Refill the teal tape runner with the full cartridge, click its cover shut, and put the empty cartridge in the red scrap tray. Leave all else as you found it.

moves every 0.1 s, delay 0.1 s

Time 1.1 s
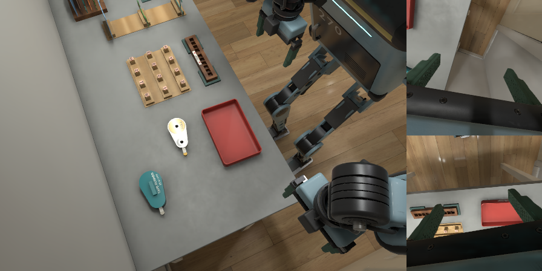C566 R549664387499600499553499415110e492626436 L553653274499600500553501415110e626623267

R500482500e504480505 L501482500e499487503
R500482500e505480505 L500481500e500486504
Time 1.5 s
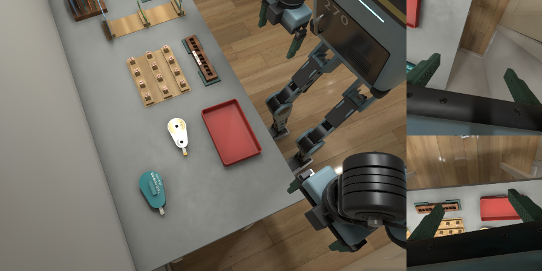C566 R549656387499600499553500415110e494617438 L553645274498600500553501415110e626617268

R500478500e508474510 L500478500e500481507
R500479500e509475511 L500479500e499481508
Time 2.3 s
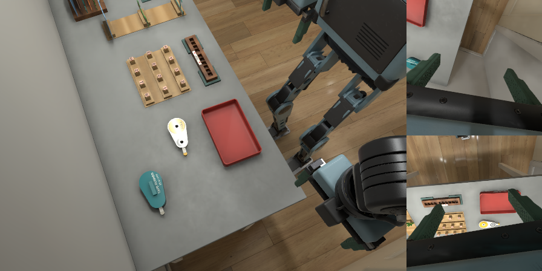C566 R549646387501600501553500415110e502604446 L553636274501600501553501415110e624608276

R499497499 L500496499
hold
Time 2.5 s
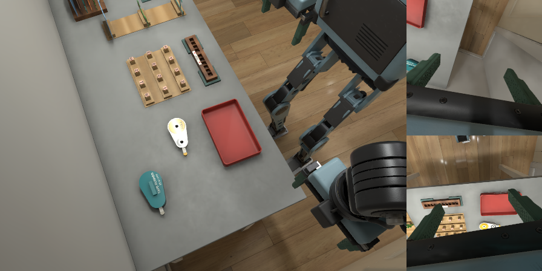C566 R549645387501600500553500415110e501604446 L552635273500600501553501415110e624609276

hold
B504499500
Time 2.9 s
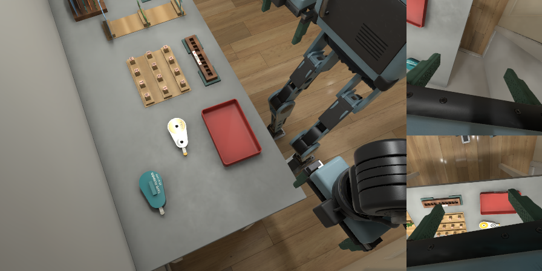C566 R548645386500600500553500415110e499604445 L551634273500600501553501415110e622608275

B541493500
B551491499
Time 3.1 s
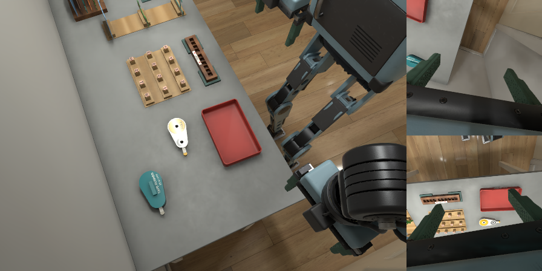C566 R540645383500600500553500415110e491604442 L543634270500600501553501415110e614608272

B557490499
B560489500
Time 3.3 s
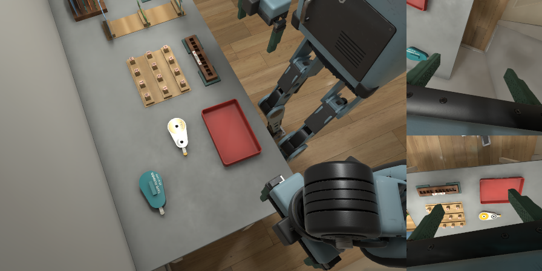C566 R527645378501600500553500415110e480604438 L531635265500600501553501415110e602608267

B559490500
B554490500
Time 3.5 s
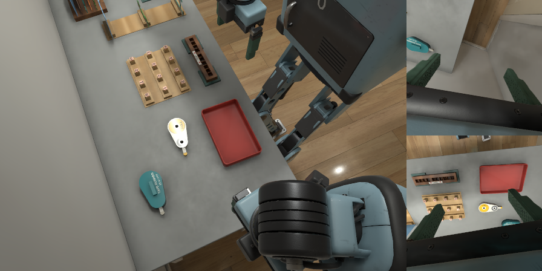C566 R515645373501600500553500415110e467604433 L518635260500600501553500415110e590608262

B546492499
B536494499
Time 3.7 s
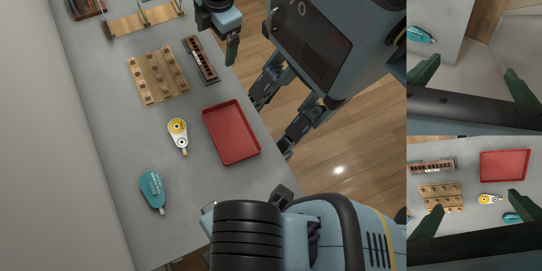C566 R504645369501600500553500415110e457604429 L508635256501600501553500415110e580608258

B523496500
hold
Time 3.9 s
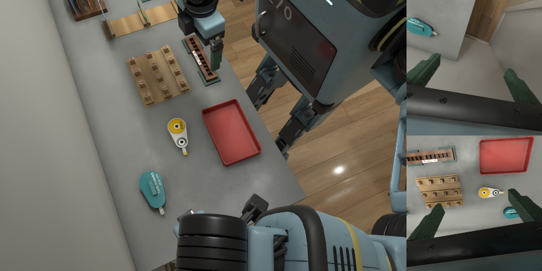C566 R499645367501600500552500415110e452604427 L502635253501600501553500415110e574608256

hold
hold
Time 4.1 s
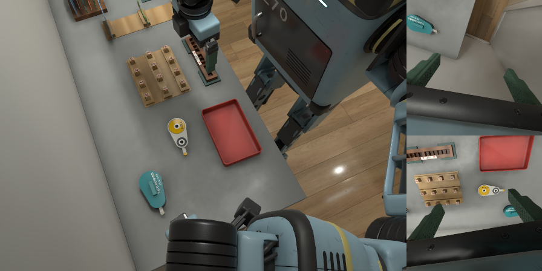C566 R499645367501600500553500415110e452604427 L502635254500600501553500415110e574608256

hold
hold
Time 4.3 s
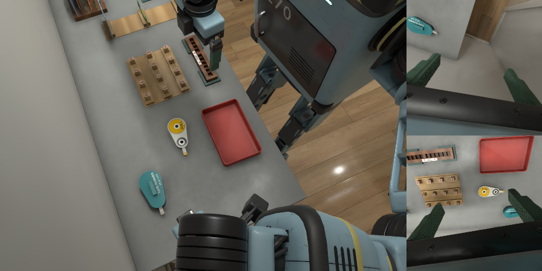C566 R500645367500600500553500415110e452604427 L504634254500600501553501415110e575608256

L498501499
hold
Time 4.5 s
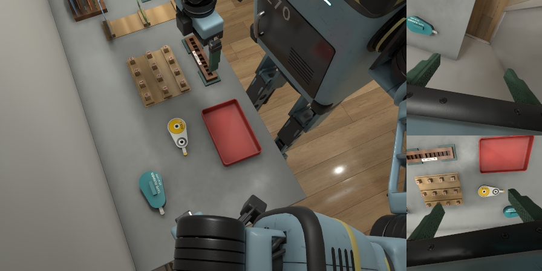C566 R500645367501600500553500415110e452604427 L503635254500600501553501415110e574608256

hold
hold
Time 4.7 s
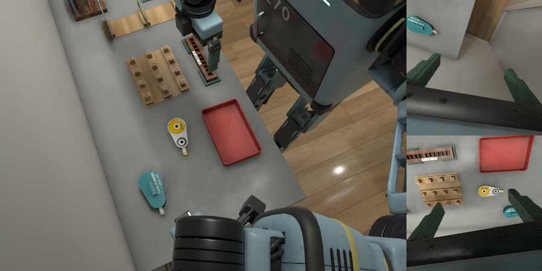C566 R500645367501600500553500415110e452604427 L503634254500600501553501415110e574608256

hold
R497502495500500500460 L498502501500503501460
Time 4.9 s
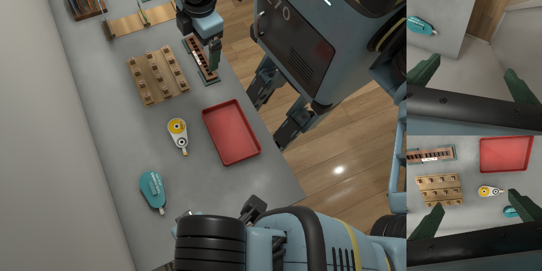C566 R500645367501600500553500415110e452604427 L503634254500600501553501415110e574608256

R495503490499501501460 L496504503501506503460e503498499
R492505483499501502466 L493506505502510505460e506496498
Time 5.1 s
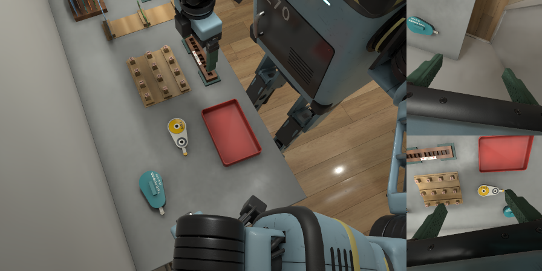C566 R499646365500600500552500415085e452604426 L502636255498600501549502413089e575608256

R489507477499501503500 L491507507502514507461e507495498
R487509473499502503500 L489510508502516507500e507498498
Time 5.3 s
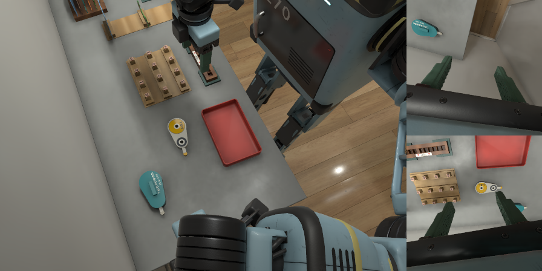C566 R496647360498600499551500414066e453605423 L500637256494600503540505408060e577607255

R486508472498502503500 L488510508502517508500e506502498
R486510472498501503500 L489512509502517508500
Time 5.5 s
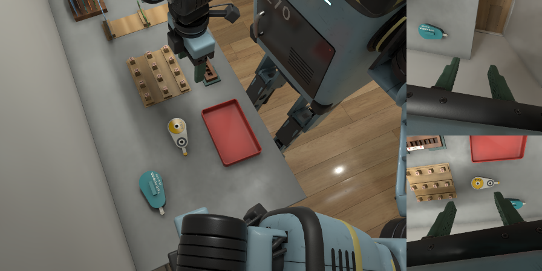C566 R493649354496600498550501413066e454605419 L498639258489599506527509404050e578608255

R486511471498501503500 L489512510503517508500
R486512472498502503500 L489513510503517508500
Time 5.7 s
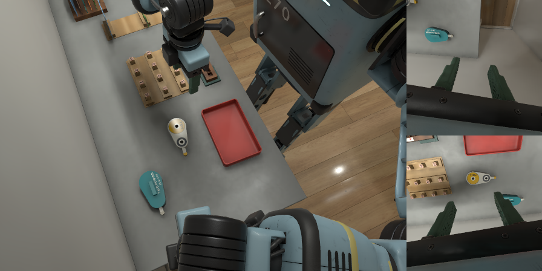C566 R490651348494600497549500413066e455606416 L495642260484598510514512402050e578610255

R486513473498502503500 L489515509503517508500
R486513472498502503500 L489516509502517508500
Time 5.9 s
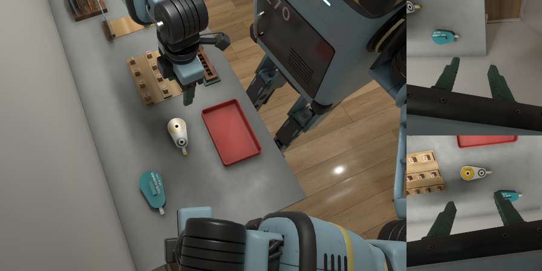C566 R487654342492600496548501412066e456608412 L493645262480597514501515401050e579612255

R487514473498502503500 L489516510502517508500
R487515474498502503500 L489517510503518509500
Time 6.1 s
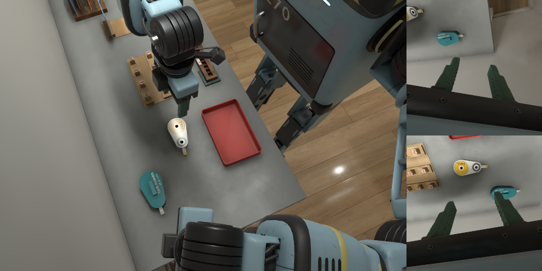C566 R485658336490599495547501411066e458609409 L491649264476595518487515402050e579615255

R487516474498501503500 L489519510503518509500
R488518475498501503500 L489521510502517508500
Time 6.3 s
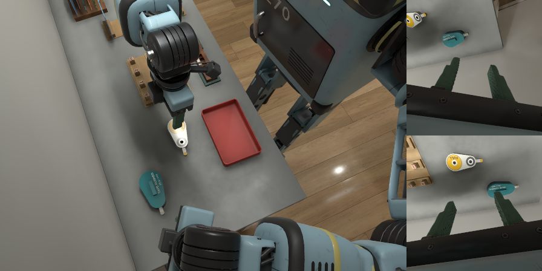C566 R482661330488599494546501411066e459610405 L488653266472593524473516405050e579618255

R488519476498501503500 L489523510502517508500
R487519476498502503500e509505484 L490525510503517508500
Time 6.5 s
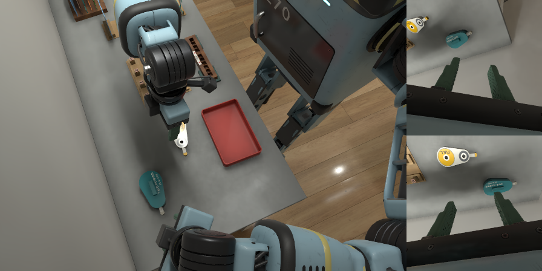C566 R479665325486599493545501411066e461612402 L486658269470591529460516410050e578621256

R488519476498502503500e510505484 L490526510503517508500
R489520477498501503500e511507484 L490527510502517508500
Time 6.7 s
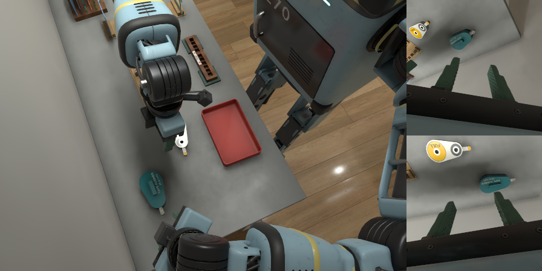C566 R477669320483598493543501410066e463613398 L484663271469588535448515416050e577625257

R490522478498501502500 L490529510502517508500
R490524480499501502500 L491534510503517508500
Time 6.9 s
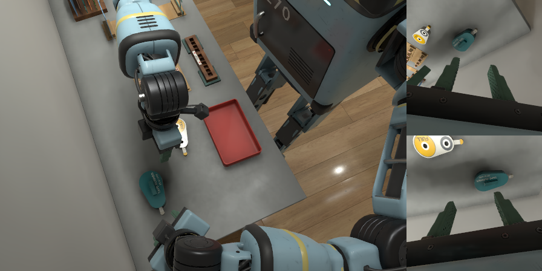C566 R475674315482598492543500410066e466615395 L482669273469586540437513424050e575629259

R490525480499501502500 L491538510503518508500
R490525480498501502500 L491541510502518508500
